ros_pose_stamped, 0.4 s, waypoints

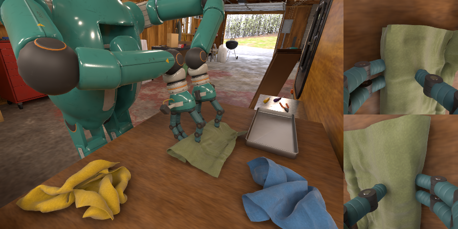R 448 -53 837, 34 0 -94, -94 12 -33, 35, tips 0 -27 146, 12 25 147, -12 26 147. L 464 76 837, 34 0 -94, 93 -12 33, 35, tips 0 26 146, 12 -26 147, -12 -25 147. Base. Camera 655 -511 1138, -47 78 -41, 85 53 3
right_pose: {position: {x: 0.4477, y: -0.0525, z: 0.8369}, orientation: {x: -0.655, y: 0.736, z: -0.113, w: 0.127}}
right_gripper: {position: 0.0352}
right_thumb: {thumb_x: 0.0000, thumb_y: -0.0267, thumb_z: 0.1457}
right_index: {index_x: 0.0115, index_y: 0.0254, index_z: 0.1470}
right_middle: {middle_x: -0.0115, middle_y: 0.0260, middle_z: 0.1469}
left_pose: {position: {x: 0.4643, y: 0.0756, z: 0.8367}, orientation: {x: 0.739, y: 0.652, z: 0.127, w: 0.114}}
left_gripper: {position: 0.0348}
left_thumb: {thumb_x: 0.0000, thumb_y: 0.0263, thumb_z: 0.1457}
left_index: {index_x: 0.0115, index_y: -0.0261, index_z: 0.1472}
left_middle: {middle_x: -0.0115, middle_y: -0.0251, middle_z: 0.1470}
base: {forward: 0.0000, left: 0.0000, turn_left: 0.000}

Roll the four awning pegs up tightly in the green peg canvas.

right_pose: {position: {x: 0.4508, y: -0.0526, z: 0.8322}, orientation: {x: -0.662, y: 0.745, z: -0.050, w: 0.056}}
right_thumb: {thumb_x: 0.0000, thumb_y: -0.0269, thumb_z: 0.1458}
right_index: {index_x: 0.0115, index_y: 0.0250, index_z: 0.1470}
right_middle: {middle_x: -0.0115, middle_y: 0.0265, middle_z: 0.1470}
left_pose: {position: {x: 0.4680, y: 0.0756, z: 0.8322}, orientation: {x: 0.747, y: 0.660, z: 0.057, w: 0.053}}
left_gripper: {position: 0.0352}
left_thumb: {thumb_x: 0.0000, thumb_y: 0.0262, thumb_z: 0.1458}
left_index: {index_x: 0.0115, index_y: -0.0260, index_z: 0.1472}
left_middle: {middle_x: -0.0115, middle_y: -0.0249, middle_z: 0.1471}
